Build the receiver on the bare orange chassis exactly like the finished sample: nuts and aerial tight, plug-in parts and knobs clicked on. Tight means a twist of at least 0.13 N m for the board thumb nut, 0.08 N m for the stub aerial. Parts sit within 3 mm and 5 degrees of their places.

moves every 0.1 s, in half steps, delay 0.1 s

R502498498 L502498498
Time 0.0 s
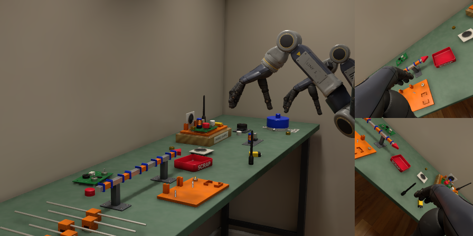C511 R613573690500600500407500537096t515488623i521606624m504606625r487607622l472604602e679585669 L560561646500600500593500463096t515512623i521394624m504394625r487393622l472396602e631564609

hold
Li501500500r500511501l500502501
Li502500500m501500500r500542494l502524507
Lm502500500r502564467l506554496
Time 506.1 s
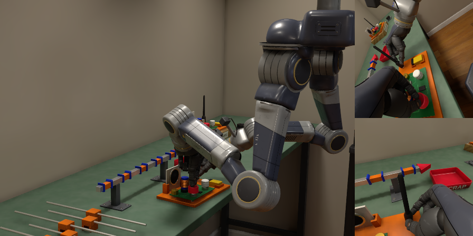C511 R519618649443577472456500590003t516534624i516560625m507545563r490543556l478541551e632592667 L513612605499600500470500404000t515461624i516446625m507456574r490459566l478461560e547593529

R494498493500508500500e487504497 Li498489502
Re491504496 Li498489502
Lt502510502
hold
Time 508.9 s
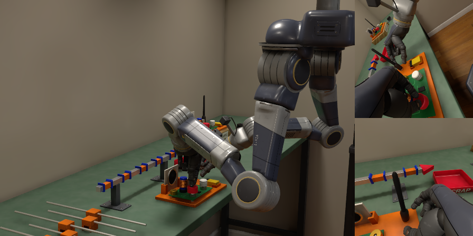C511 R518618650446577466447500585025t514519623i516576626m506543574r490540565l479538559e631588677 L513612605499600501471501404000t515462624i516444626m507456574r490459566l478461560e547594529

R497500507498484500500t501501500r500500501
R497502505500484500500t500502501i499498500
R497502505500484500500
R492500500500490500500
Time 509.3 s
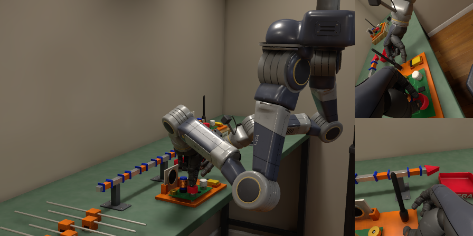C511 R518618651451577459437500578023t515521624i515574626m506543574r490540566l478539560e632584683 L513612605499600501471501404000t515462624i516444626m507456574r490459566l478461560e547594529

R486500491t500501500
R482500485
R482500485 Li498486502
R487500488
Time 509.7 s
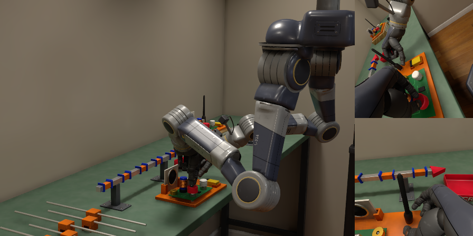C511 R515618648451577459436500577022t515522624i515573626m506543574r490540566l478539560e628586681 L513612605499600501471501404000t515462624i516444625m507456574r490459566l478461560e547594529

hold
Li498487503
hold
Rt500501500i500496499
Rt500504500i500493499 Lt503508502
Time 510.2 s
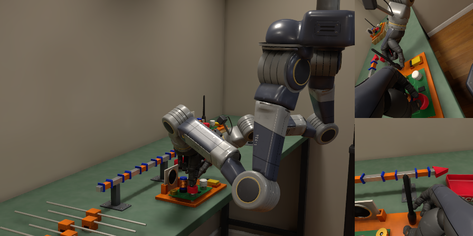C511 R514618648451577459436500577021t515522624i515573626m506543574r490540566l478539560e628587680 L513612605499600501471501404000t515462624i516444625m507456574r490459566l478461560e547594529

Ri500494500
Rt500504500
Rt500504500i500496500
Ri500494500
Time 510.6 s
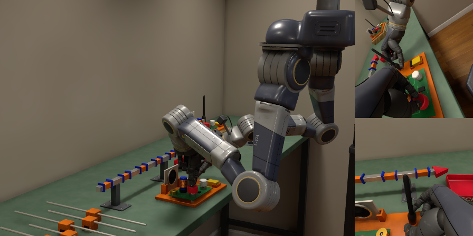C511 R514618648451577459436500577014t515526624i515567626m506543574r490540566l478539560e628587680 L513612605499600501471501404000t515462624i516444626m507456574r490459566l478461560e547594529

Rt500504500
Rt500504500i500495500
Rt500504500i500499500
Rt500504500
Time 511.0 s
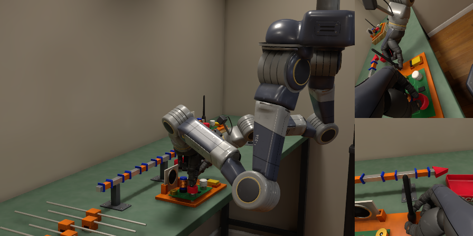C511 R514618648451577459436500577007t515531624i515563626m506543574r490540566l478539560e628587680 L513612605499600501471501404000t515462624i516444626m507456574r490459566l478461560e547594529

Rt500504500 Li498486503
Rt500501500i501496499
Rt501509497i502486496m500500499r500500499l501500499
Rt502516494i504478492m500500497r500500497l501500497
Rt502520493i504476491 Li498484502
Rt502521492i504476490m500500497r500500497
Rm500500497r500500497l500500498
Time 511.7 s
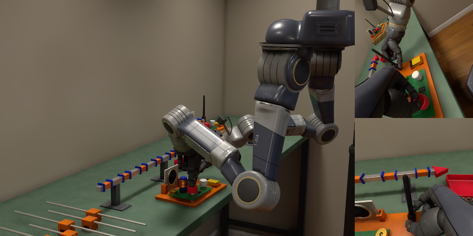C511 R514618648451577459436500577004t516533624i517561626m506544571r490540563l479539557e628587680 L513612605499600501471501404000t515463624i516444626m507456574r490459566l478461560e547594529

Rt502523491i503474489m500500497l501500498
Rt503525490i504472488m500500497r500500497l501501498
Rt503526489i504472487m500500497r500500497l500501498
R502500500500504500500i505472487m500500497l500500498
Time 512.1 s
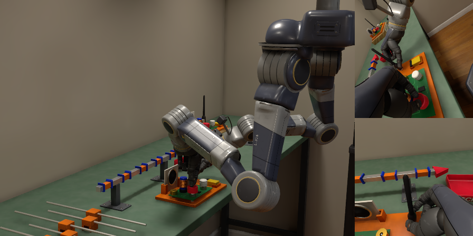C511 R514618648451577459436500577004t515534624i516560626m506544568r491540560l479540555e628587680 L512613605499600501471501404000t515462624i516443625m507456574r490459566l478461560e547594529

R502500500500510500500m500500497r500501497l500500498
R500500498500512500500
R502500498500514500500m500501498l500501498
R502500500500514500500
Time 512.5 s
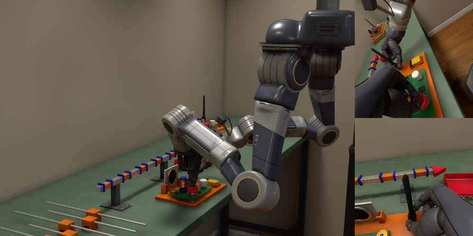C511 R514618648448577462441500581003t514534624i516561626m506544565r491541557l479540552e628590676 L512613605499600501470501404000t515462624i516443625m507456574r490459566l478461560e547594529

R502500500500514500500t505525490m500501498r499501499
R502500500500514500500
R502500500500514500500 Li497486503
R502500500500510500500 Lt502509502
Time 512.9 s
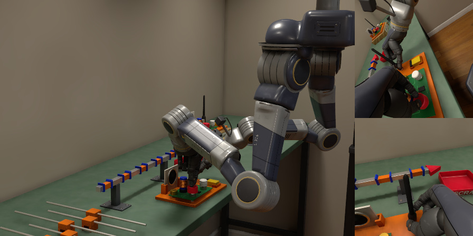C511 R514618648445577468450500587004t513535623i517561626m506545563r490542556l479541551e627592671 L512613605499600501470501404000t515462624i516443625m507456574r490459566l478461560e547594529

Rt507524490r500502499l500501500
Li497486503
hold
Rt507522491i504474488 Lt502510502i497483503
Rt503510497i501488496 Lt502517502i496476502
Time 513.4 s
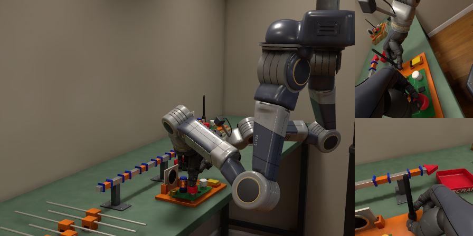C511 R514618647444577469453500588004t513535623i516561626m506545563r490543556l478542551e627592670 L513612605500600502470501404000t515463624i516445626m507456574r490459566l478461560e547594529

Rt500499500i501500500 Lt502518502i496474501
Rt500498500i501501500 Lt502519502i496472501
Rt500497500i500502500 Lt499499499i496473501
Rt501496500i500503499 Lt498492498i496473502
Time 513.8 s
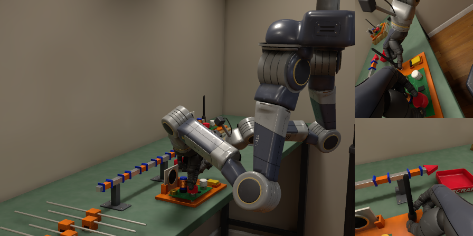C511 R514618647444577470453500588007t513532623i516564626m506545563r490543556l478542551e627592670 L512613605500600502471502404017t517480626i516440623m507456574r490459566l478461560e548594529

Rt501490500i500508499m500499504r500498503l500499501 Li496473502
Rt501488501i499512499m500498507r500499503l501498505 Lt499495499i496473503
Rt501490501i499509500m500498508r500498507l500499503 Li496472504
Ri499504500m500500506r500499504l501499506
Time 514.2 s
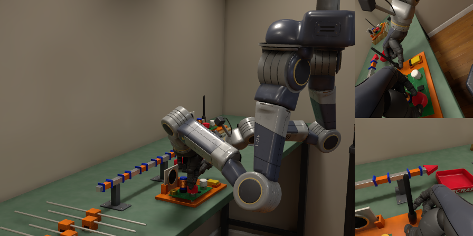C511 R514618647444577470453500588023t514521624i516575625m506543569r490542559l478540554e627592670 L512613605500600502471502404009t515471624i516439623m507456574r490459566l478461560e548594529

Ri499500500m500501505 Li496471504
Rr500500502
Ri500499500m500500502l500500502
Rm500500501r500500502
Rr500500502l500499501 Li496470502
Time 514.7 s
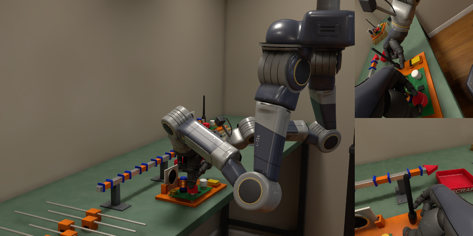C511 R514618647443577470453500588025t514519624i515575625m506544574r490541564l478540559e627592670 L512613604500600502471502404009t515471624i516439625m507456574r490459566l478461560e548594529

R510496510 L502512508
R527488519r500500502 L502498508i496469502
R541482528r500499501 L501478506i499493500
R551478528 L502456500i502519499
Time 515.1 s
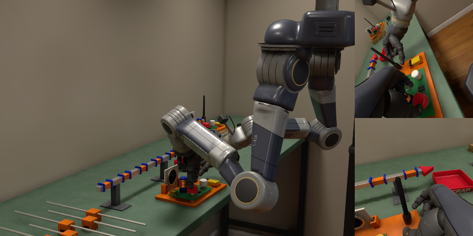C511 R519616651444577470453500588025t514519624i515575626m506544574r490541566l478539560e631588677 L512611606500600500470500404023t515471624i512411627m507456574r490459566l478461560e545593529

R541484518 L505466497i503524499
R518492506 Li502517498
hold
hold
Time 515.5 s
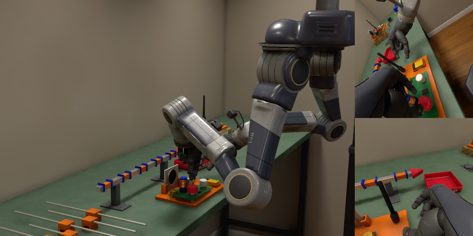C511 R524613654443577470453500588025t514519624i515575626m506544574r490540566l478539559e635584681 L513607605500600500471500404011t515471624i515434625m507457574r490459566l478461560e542592528

L500500500
Li500501500
hold
R503500497
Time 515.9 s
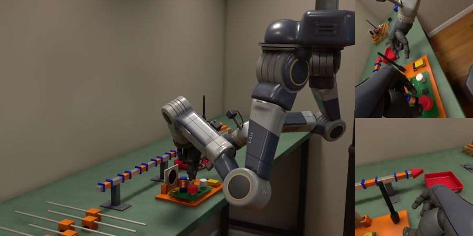C511 R524613654444577470453500588025t514519624i515575626m506544574r490540566l478539559e635584681 L512607605500600500470500404010t515471624i515435625m507457574r490459566l478461560e542592528

hold
hold
R500478518t501499500i500501500 L484478491t500502500i500498500
R498458537t501495500i500505500 L467458481t500510500i500490500
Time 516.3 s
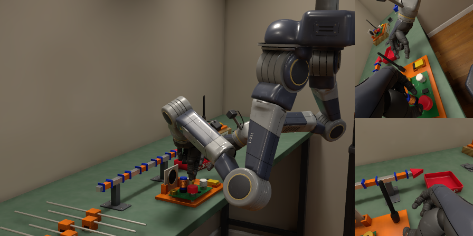C511 R524612655444577470453500588025t515519624i515575626m506544574r490540566l478539559e635584682 L511605605500600500471500404010t515471624i515435625m507457574r490459566l478461560e540591528

R496454540 L464454477t500515500i500485500
R497460533 L471460482
R500476518 L483476489498500500500t500507500
R501492506
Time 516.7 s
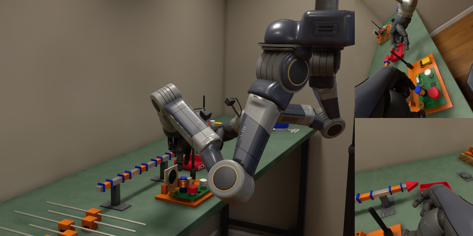C511 R523604662444577469453501588032t515514624i515579625m506544574r490540566l478539559e636582685 L504597601500600499470499404031t515485624i515421625m507456574r490459566l478461560e531586525

hold
hold
hold
hold
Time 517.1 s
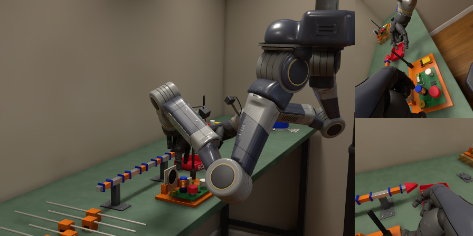C511 R523603662444577470453500588032t515514624i515579625m506544574r490540566l478539559e636582685 L504597601500600499471499404032t515486624i515420625m507456574r490459566l478461560e531586525

hold
hold
hold
hold
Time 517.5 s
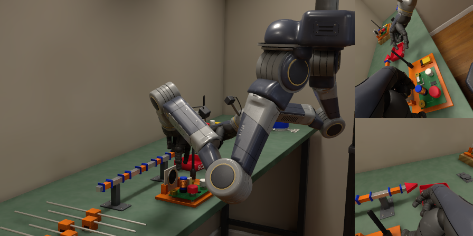C511 R523603662444577470453500588032t515514624i515579625m506544574r490540566l478539559e636582685 L504597601500600499471499404032t515486624i515420625m507456574r490459566l478461560e531586525

done
